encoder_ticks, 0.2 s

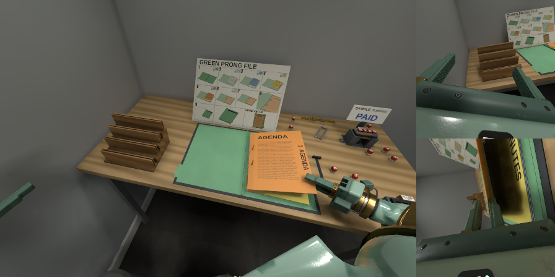R joints -42 18 45 111 -74 64 -26, 274 -436 74, 89 40 -22, -15 -20 -97, 15. L joints -7 51 15 116 -75 40 -89, 487 320 233, 75 -65 -7, -63 -69 -35, 110. Torso joints 330. Base. Head -22 46. Camera 144 -30 546, 65 -26 -72, -37 -93 0
1567,2252,2556,3315,1211,2775,1752,15,1974,2627,2222,3367,1193,2503,1037,110,330,0,0,2048,1800,2569

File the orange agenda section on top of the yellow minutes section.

1568,2253,2556,3313,1212,2778,1749,24,1974,2627,2222,3366,1193,2503,1037,110,330,0,0,2048,1800,2569
